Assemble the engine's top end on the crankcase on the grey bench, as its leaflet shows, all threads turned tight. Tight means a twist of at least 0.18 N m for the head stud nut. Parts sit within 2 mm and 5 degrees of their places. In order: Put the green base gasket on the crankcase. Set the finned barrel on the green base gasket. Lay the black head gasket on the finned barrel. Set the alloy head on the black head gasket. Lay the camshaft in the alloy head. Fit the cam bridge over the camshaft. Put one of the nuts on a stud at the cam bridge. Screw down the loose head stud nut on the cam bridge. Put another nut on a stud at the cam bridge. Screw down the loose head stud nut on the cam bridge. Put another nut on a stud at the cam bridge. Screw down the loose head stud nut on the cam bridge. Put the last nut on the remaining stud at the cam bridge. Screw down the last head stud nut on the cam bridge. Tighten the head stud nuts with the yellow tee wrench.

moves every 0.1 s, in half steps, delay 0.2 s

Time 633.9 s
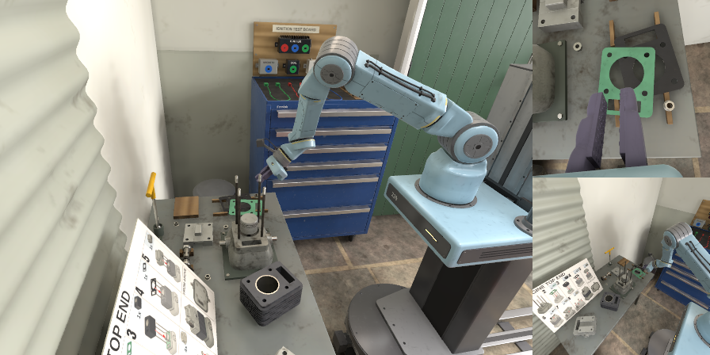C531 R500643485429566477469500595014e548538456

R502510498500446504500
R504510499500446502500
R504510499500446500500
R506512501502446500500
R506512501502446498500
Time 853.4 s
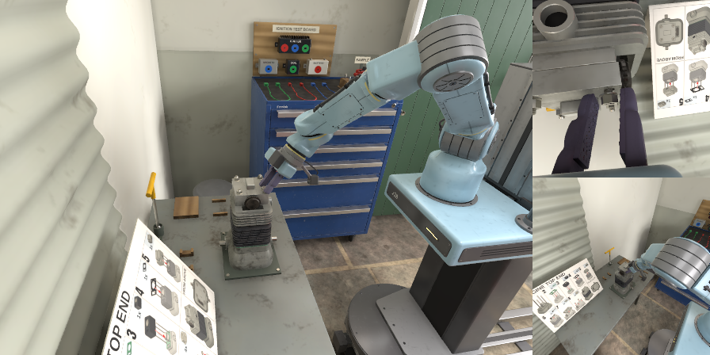C531 R507613421447582478538500408022e579522386

R502502502520500450500
R501500504519500456500
R502500502517500464500
R502500500511500475500
R502500502506486485500
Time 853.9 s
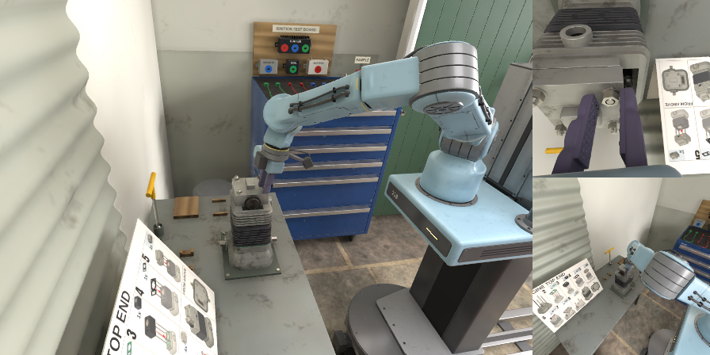C531 R507613421486599494539500408022e576530382

R506500503503450492500
R506500503502418498500
R505500505500408500500e501468524
R505500507500406500500
R505498509500406500500
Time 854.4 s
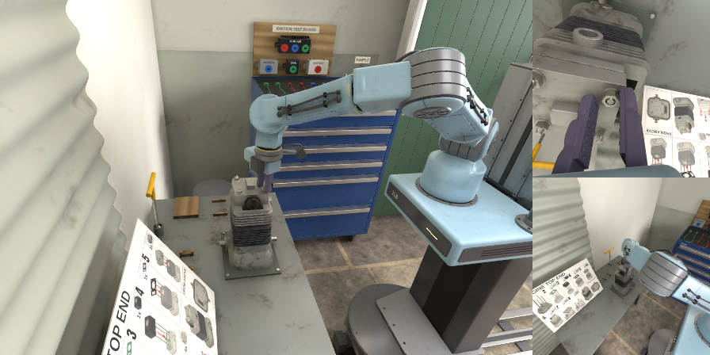C531 R508613422499600501574501433022e573530385

R503500504500402500500
R501500508498404500500
R499500512498404500500
R497500508500402500500
R495500505500404502500
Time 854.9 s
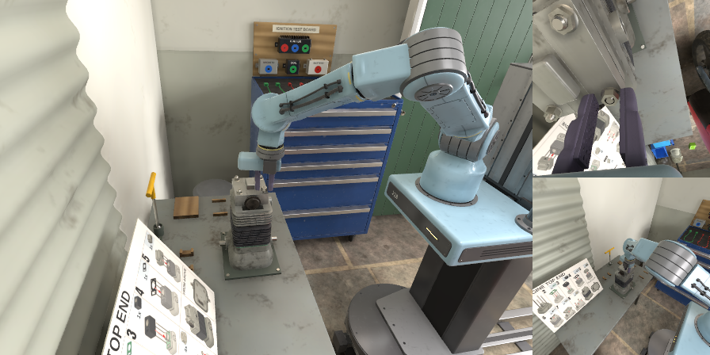C531 R509613424499600500600501508022e573526389

R495500507500402500500
R493500507500400500500
R492500503500398500500
R494500501500398500500
R492500501500398500500
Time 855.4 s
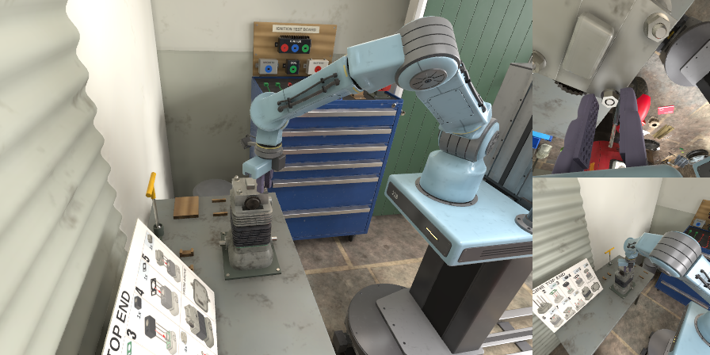C531 R507613426499600500552500586022e571522394

R492500501500396500500
R490500499500392500500
R493500495500392500500
R493500495500394500500e494494517
R495500493500394498500
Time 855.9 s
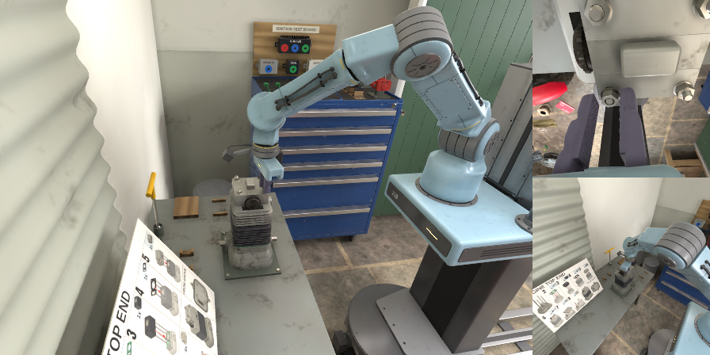C531 R505613426499600501456499590022e570519401

R495500491500392498500
R497500492500392500500
R499500492500394500500
R501500490500390500500
R503500490500390500500
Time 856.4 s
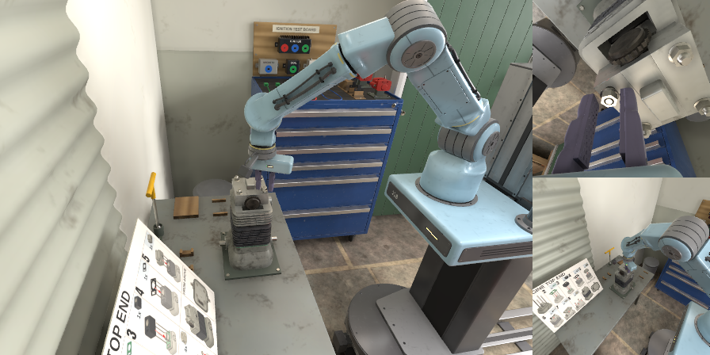C531 R504613424499600501400499500022e569516407

R505500493500392500500
R507500493500392498500
R507500495500392498500
R509500495500396500478
R506500503500434500500
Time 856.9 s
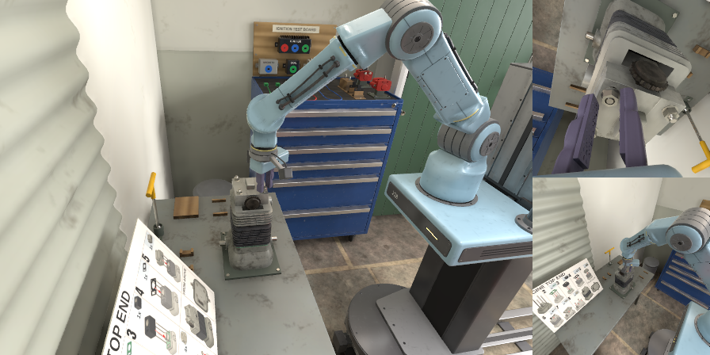C531 R505613422500600501449500414022e568512415

R503500506500476500500
hold
hold
R498500502500548500500
R496500503500594500500
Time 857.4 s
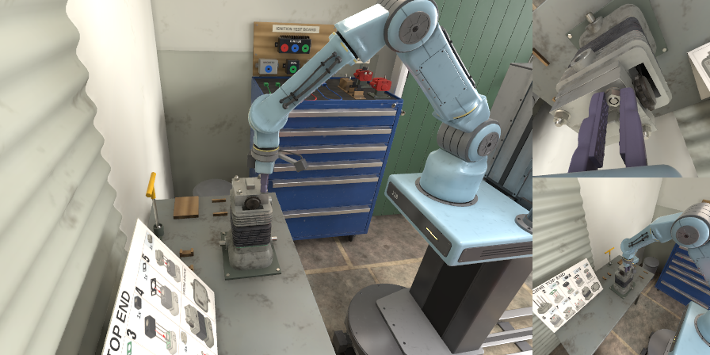C531 R506613422499600501488501401012e569510418

R496500503500608500500
R496500503500608500500
R497500506500608500500
R497500506500608500500
R499500506500608500500
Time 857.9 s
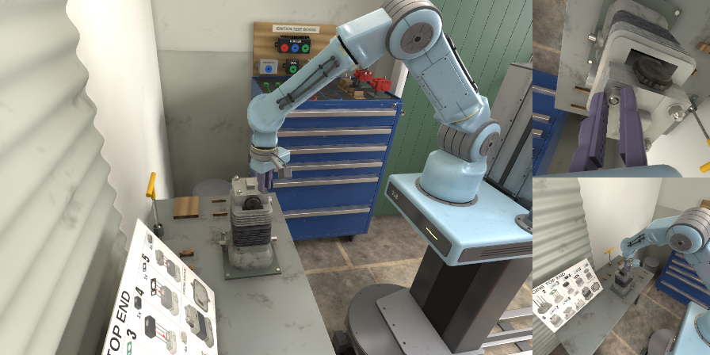C531 R505613423500600500422500437012e569513412

R499500506500610500500
R501500506500608500500
R501500504502610500500
R503500504500606500500
R504500502500606500500
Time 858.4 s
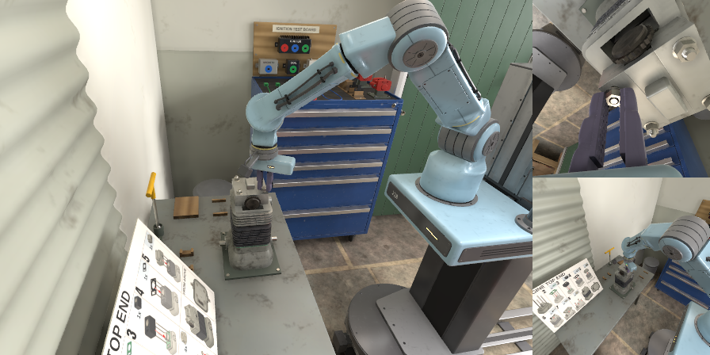C531 R505613424499600500407499536012e569517404

R504500502500602500500
R504500502500602500500
R504500500502604500500
R504500500502604500500
R504500499500604500500e506520468
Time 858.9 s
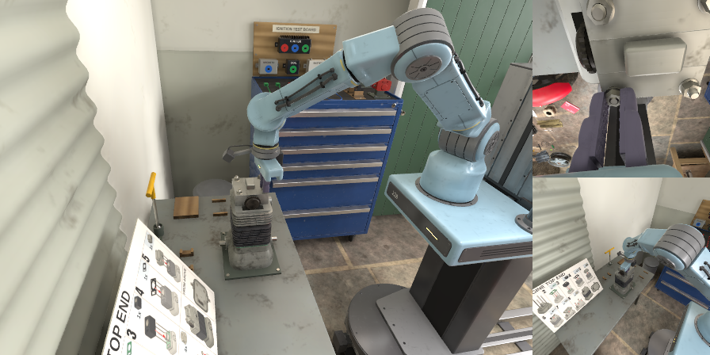C531 R506613425500600500479500598012e570520398

R504500499500600502500
R502500496502598500500
R502500496502600500500
R502500496502600500500
R500500496500600500500
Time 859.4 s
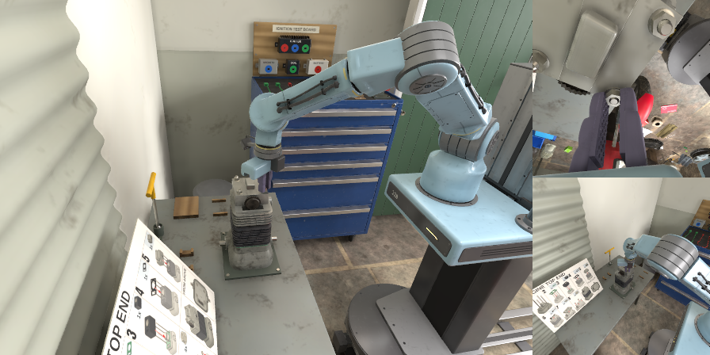C531 R507613425500600500568500573012e571525392

R500500496500598500500
R499500496502600500500e504516482
R499500496502596500500
R497500496500594500500
R496500498500594500500
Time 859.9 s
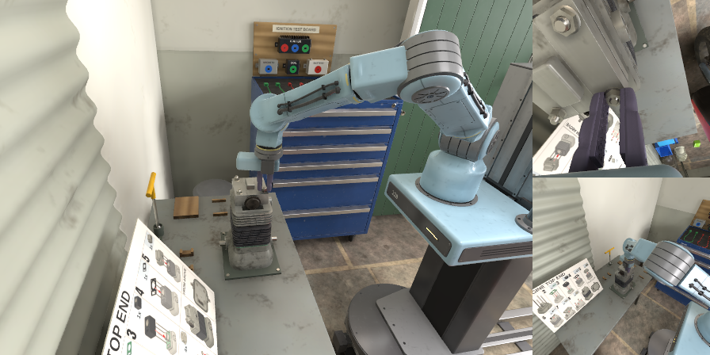C531 R508613423499600500598501478012e572528387

R496500498502594500500
R496500498502594500500
R496500500500596500500e498520486
R494500499500594500500
R496500500500590500510
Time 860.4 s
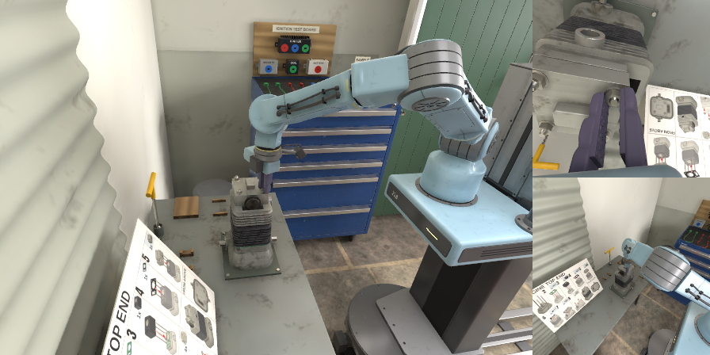C531 R507613422499600500551501414012e572530386

R496500501500560500509e499510496
R498500502
hold
R500500502500496500500
R502500498500464500500
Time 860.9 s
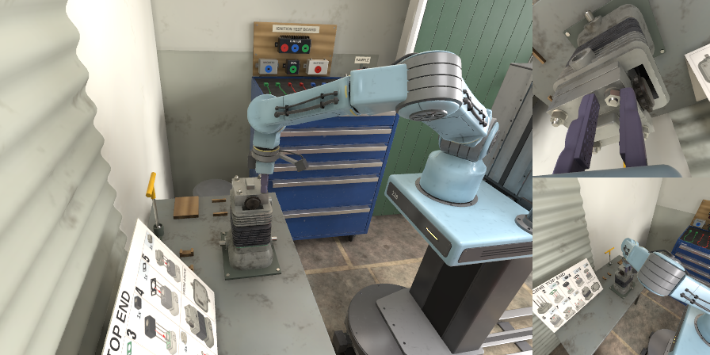C531 R506613422499600500492500400021e572534383

R506500497502426500500
R508500497502406500500
R508498499500402500500
R508500503500404500500
R507500505500404500500
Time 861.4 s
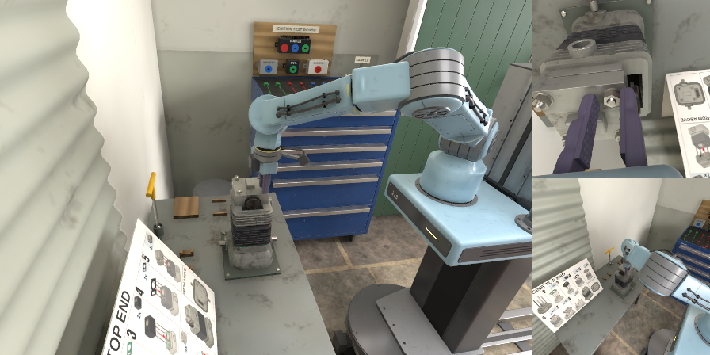C531 R507613421499600500545501411021e573531384

R505500507500402500500
R503500508500404500500
R501500508500404500500
R501500508500406500500
R499500508500404500500
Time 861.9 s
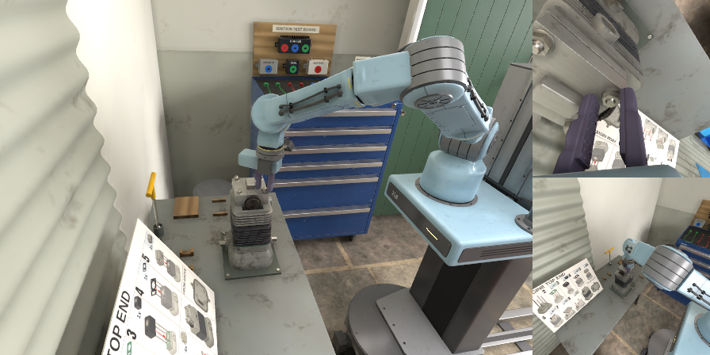C531 R508613423499600500598501482021e573528387

R497500508500400500500
R497500508500400500500
R495500507500398500500
R493500505500398500500
R494500503500402500500
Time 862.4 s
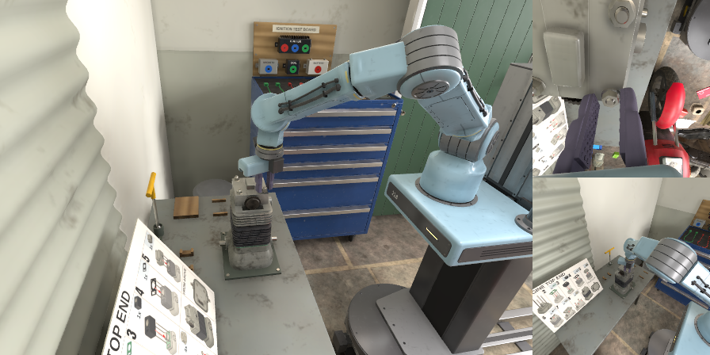C531 R508613425499600500573500569021e572524392

R492500503500398500500
R492498503500398500500e492492517
R490500499498398500500e494494515
R492500497500394500500
R492500497500394500500
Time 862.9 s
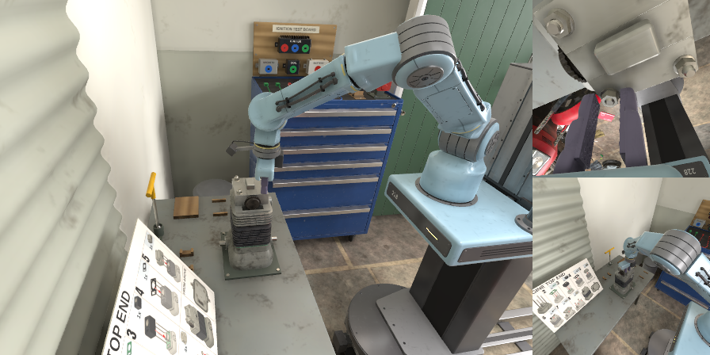C531 R506613426499600500486499599021e570522397

R493500495500394500500
R493500493500394500500
R497500492500394498500
R497500492500392500500
R501500492500394500500
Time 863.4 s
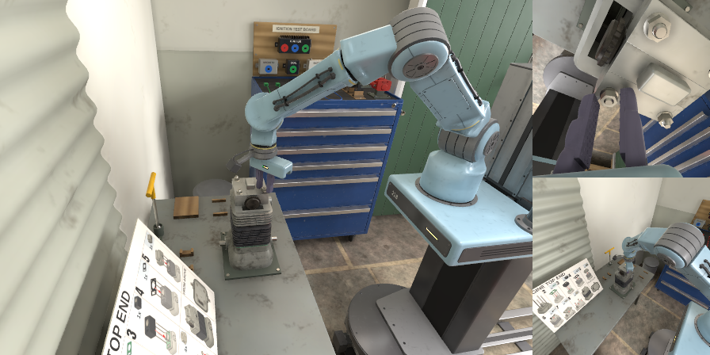C531 R504613425499600500409499541021e569519402

R507500493500394500479
R507500495500424500500
R502498500500464500500
hold
R500500500
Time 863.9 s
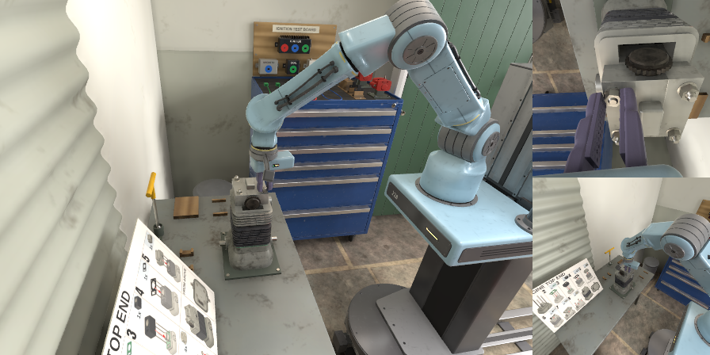C531 R504613423499600500408499461014e569515407

hold
hold
R500500502500544500500
R500500504500590500500
R500500504500606500500
R502500504500606500500
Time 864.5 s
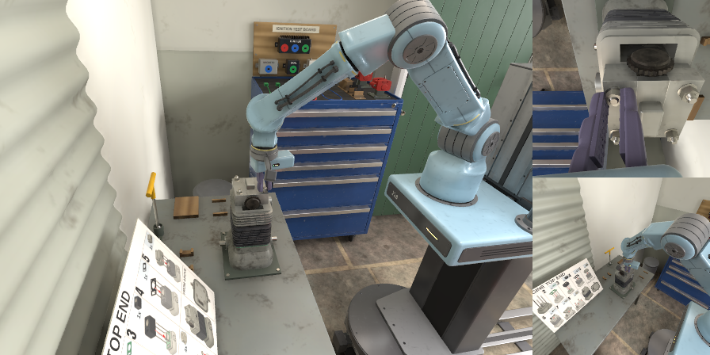C531 R505613424499600500402499479012e569517405

R502500504500606500500
R503500504500606500500
R503500504500608500500
R504500502500608500500
R504500500500606500500
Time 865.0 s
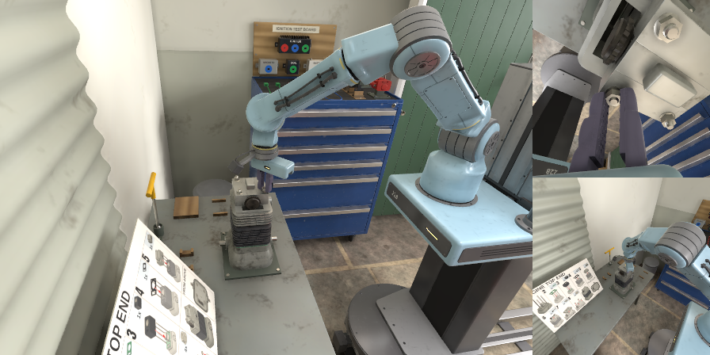C531 R505613425499600500429499571012e570520399

R504500500500600500500
R504500500500602500500
R504500499500600500500e505516476
R504500499500600500500
R502500496502602500500
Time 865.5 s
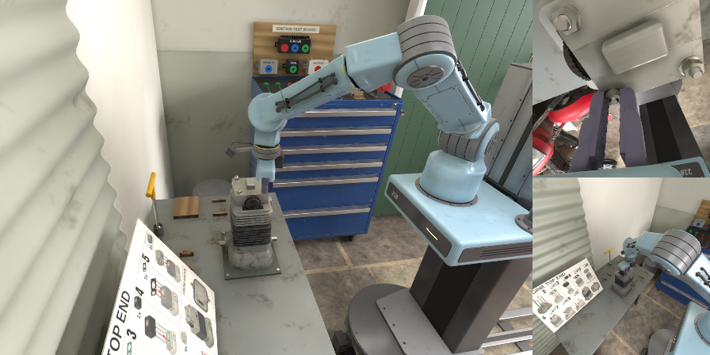C531 R506613425499600500511500599012e571523395

R502500496502602500500e503520474
R502500496500598500500
R500500496500596500500
R500500496502596500500
R499500496502596500500
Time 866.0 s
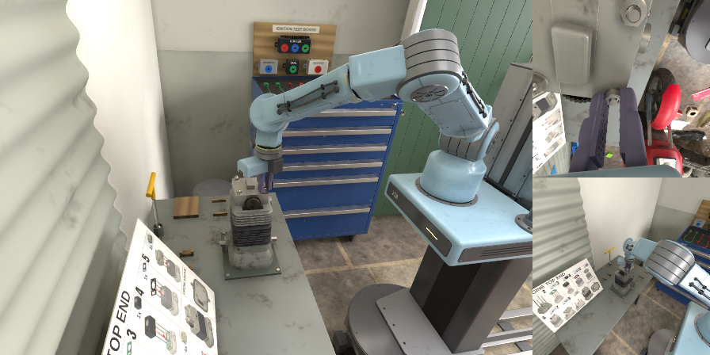C531 R508613424499600500587501549012e572527389

R499500496500598500500e502514486
R499500496500594500500
R496500498500596500500
R496500498500596500500
R496500498502596500500
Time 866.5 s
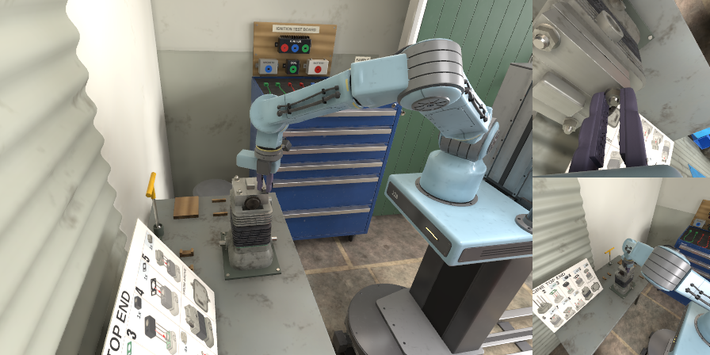C531 R507613423499600500588501453012e572530385

R496500500500594500500e499514492
R496500500500596500500e497522488
R496500500500596498500
R496500501500574498510
R498500502500536500509
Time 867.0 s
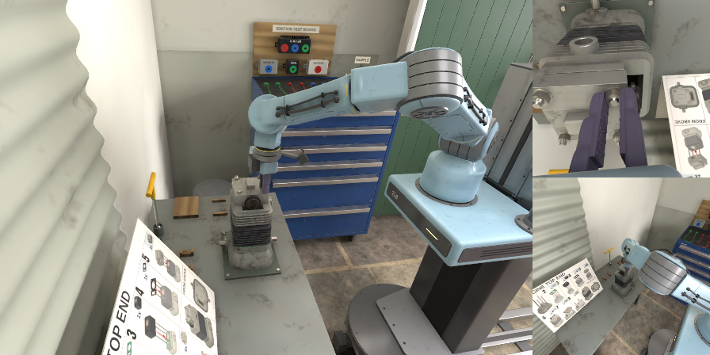C531 R506613422499600500526500403012e572533383

hold
hold
R502500500502476498500
R504500497502438500500e505500495
R509500495500412500500
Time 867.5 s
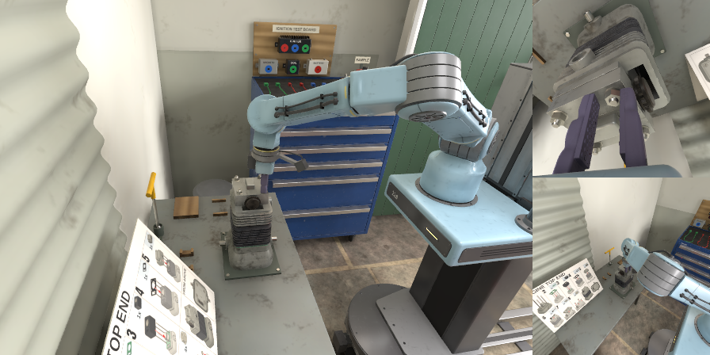C531 R506613422499600500491500400021e572534383

R508500499500404500500
R508500503500404500500
R507500505500406500500
R505500505500404500500
R503500506500404500500
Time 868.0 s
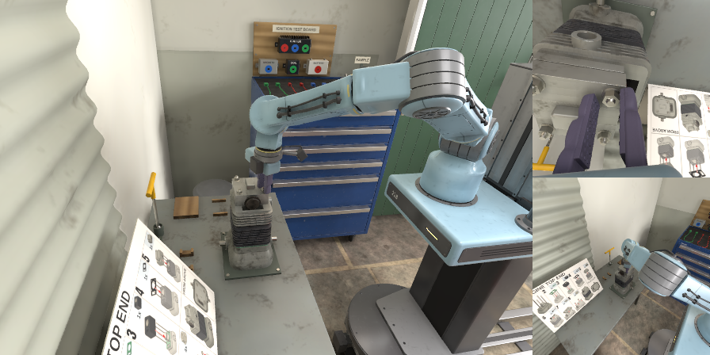C531 R508613422499600500563501422021e573532383

R503500508500402500500
R501498508500402500500
R499500508500404500500
R499500508500404500500
R497500508500404500500
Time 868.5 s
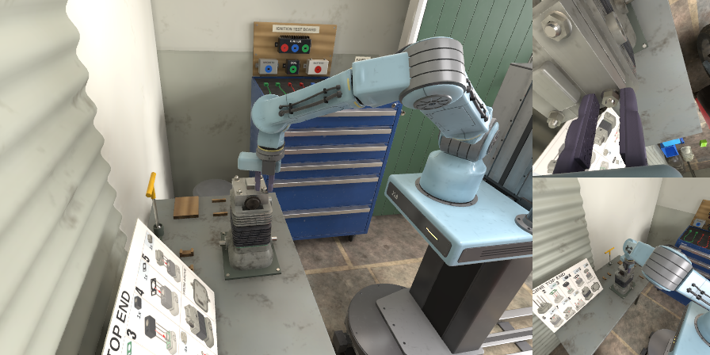C531 R508613424499600500599501511021e573528387

R495500507500402500500
R493500507500400500500e495494511
R493500505498398500500e495494511
R494500503500400500500
R492500503500398500500
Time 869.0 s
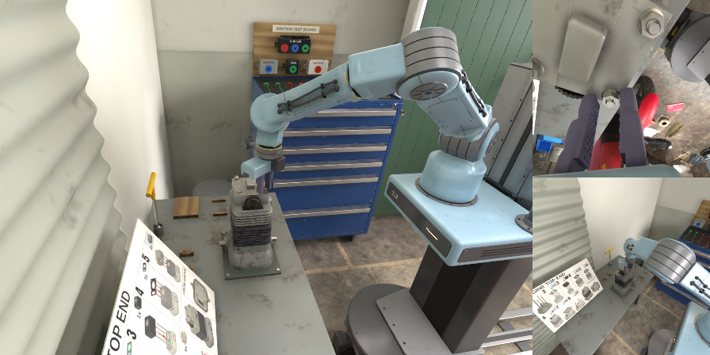C531 R507613426499600501558500581021e572526390

R492500499500398500500
R492500499500400500500
R492500497500398500500
R491500495500396498500
R493498495500394500500
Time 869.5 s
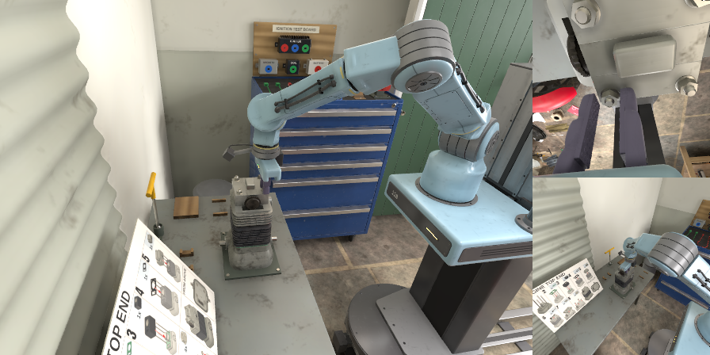C531 R505613426499600500459499591021e570523396

R495500493500396500500
R497500492500392500500
R497500492500392500500e500490514
R503498492500396500500e503488512
R507500493500402500479
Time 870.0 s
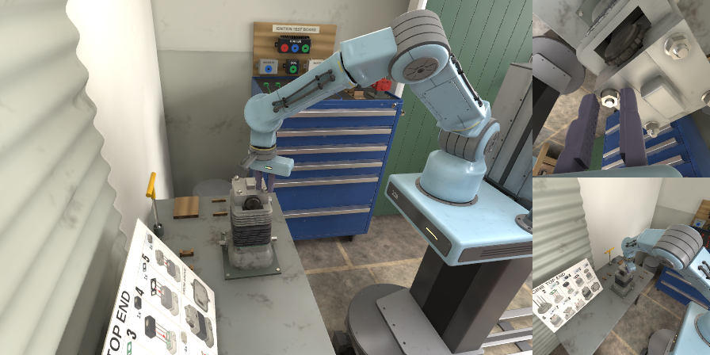C531 R504613424499600500403499523021e569520400

R506500497500440500500
R502500500500480500500
R502500500500496498500
hold
hold
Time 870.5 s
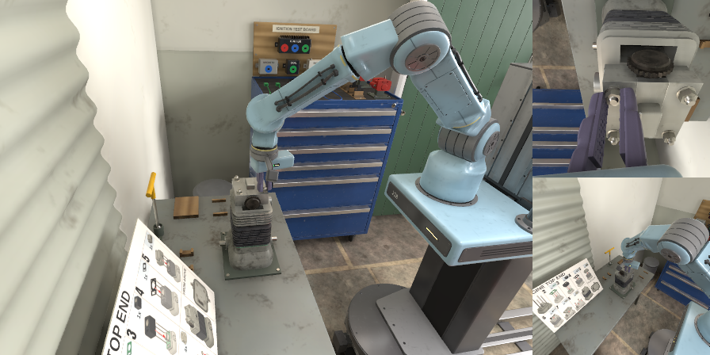C531 R505613423499600500409499458013e570517403

hold
hold
R500500502500546500500
R500500504500590500500
R499500506500604500500
R501500506500604500500
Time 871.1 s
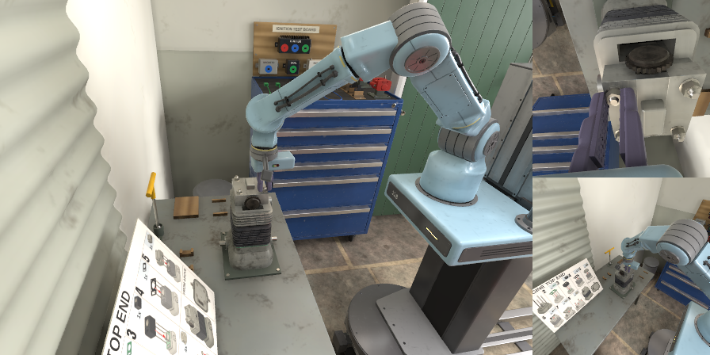C531 R505613424499600500402499480012e570518402

R501500504500606500500
R503500504500608500500
R504500502500602500500
R504500502500602500500
R504500502500602500500
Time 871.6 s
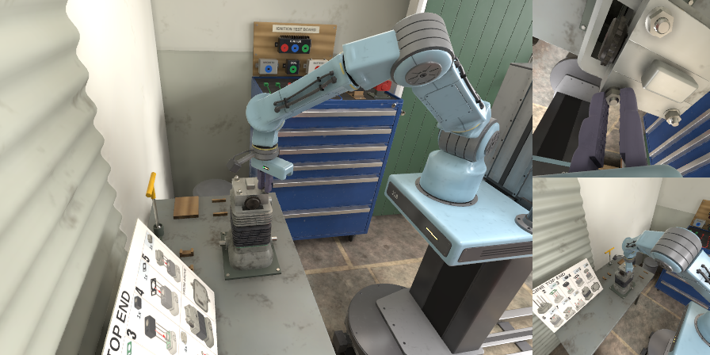C531 R505613425499600500430499571012e570522397

R504500500500602500500e503516478
R504500500500600500500
R504500499500600500500
R504500499500602500500
R504500499502602500500
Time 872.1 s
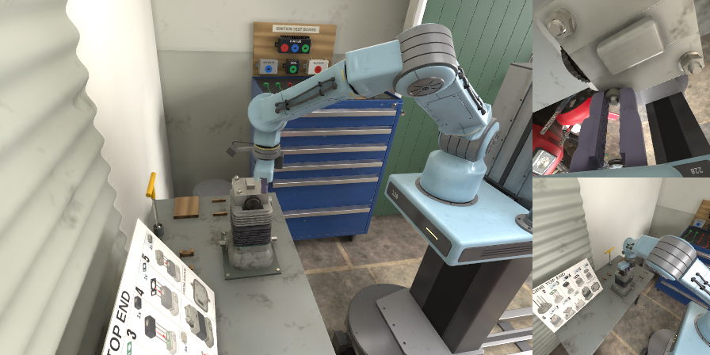C531 R507613425499600500518500598012e571525392

R502500496502598500500e505520476
R502500496500596500500
R500500496500596500500
R500500496502598500500e502514484
R499500496502596500500
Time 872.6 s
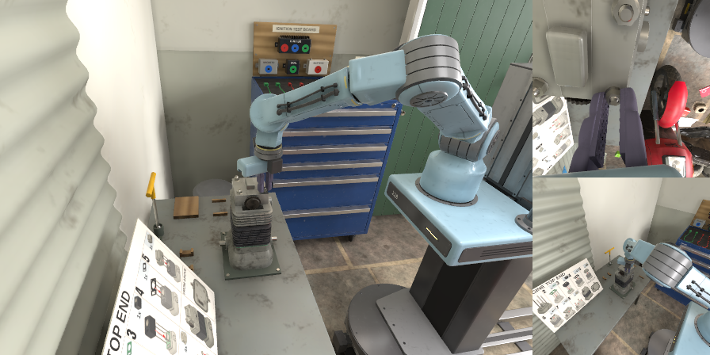C531 R508613424499600500594501534012e572529387

R499500496500594500500
R499500496500598500500
R497500496500598500500
R496500498500596500500e501514490
R496500498500596500500
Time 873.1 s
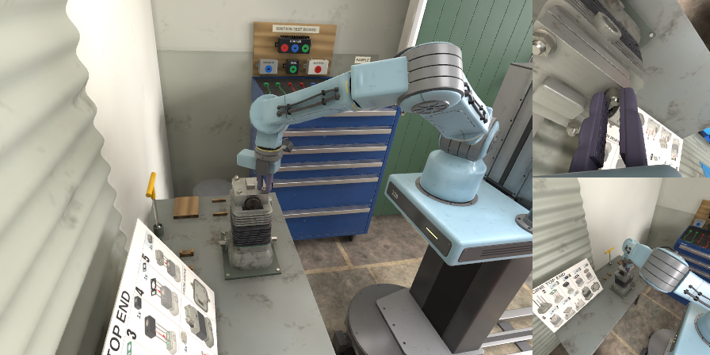C531 R507613423499600500585501447012e572531385

R496500498502596500500
R496500500500598498500e497516492
R494500499500596498500
R496500502500578500510
R498500502500540500509
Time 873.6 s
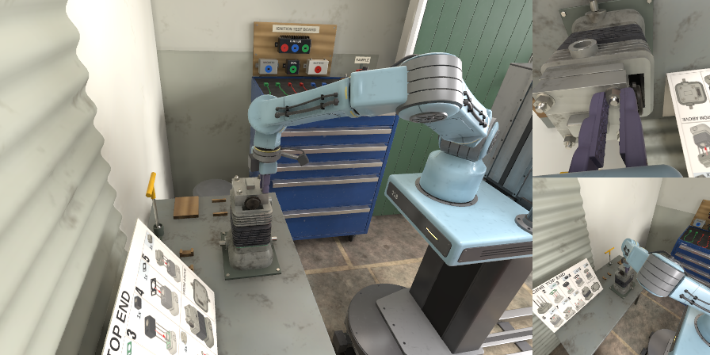C531 R506613422499600500509500400012e572535383

hold
hold
R502500500502480500500
R504500497502442500500e505502493
R507500495500414500500
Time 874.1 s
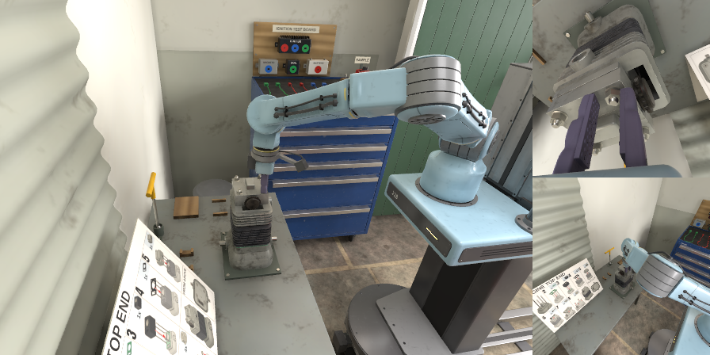C531 R506613422499600500497500400021e572535383

R508502499500404500500
R508500503500402500500
R508500503500404500500e502496500
R505500505500404500500e502498500
R505500507500402500500
